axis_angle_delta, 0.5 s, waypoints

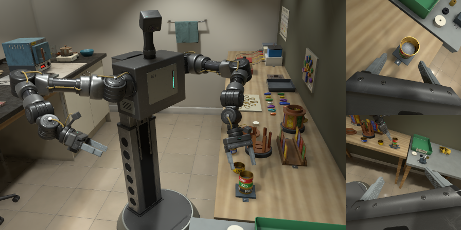R 312 -524 1105, 72 51 -46, 68 -62 39, 110. L 655 -83 950, 49 -31 -81, -54 -84 0, 85. Base. Camera 1164 -1028 1673, -63 66 -42, 74 67 -5

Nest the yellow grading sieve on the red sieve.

right position: 0.0 0.1 0.0; rotation: -0.94 0.10 -0.33 0.1
left position: -8.1 8.7 -2.7; rotation: -0.28 -0.37 -0.89 4.2
base: 0.0 0.0 0.0
